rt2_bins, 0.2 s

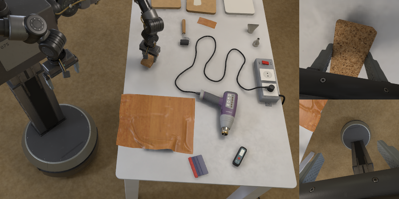R 385 37 482, 0 0 -100, 0 -100 0, 110. L 300 600 45, -3 8 -100, -95 -33 0, 61. Camera 1094 -223 1543, -34 37 -87, 68 74 5

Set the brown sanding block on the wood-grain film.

0 128 128 128 128 128 128 0 150 112 143 128 127 112 143
